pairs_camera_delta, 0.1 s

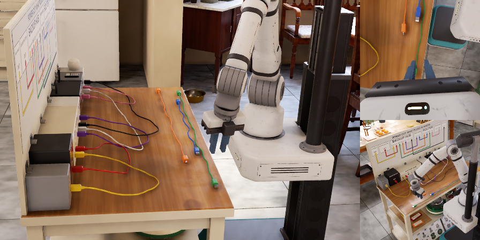R 108 80 1469, -12 81 58, 93 -10 34, 22. Base. Camera 1471, 3 -93 -37

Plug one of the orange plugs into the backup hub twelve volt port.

position x=-5 y=-2 z=+6 rotation rx=+0.3 ry=-9.3 rz=-3.7 | base forward=+0 left=+0 turn_left=+0.0
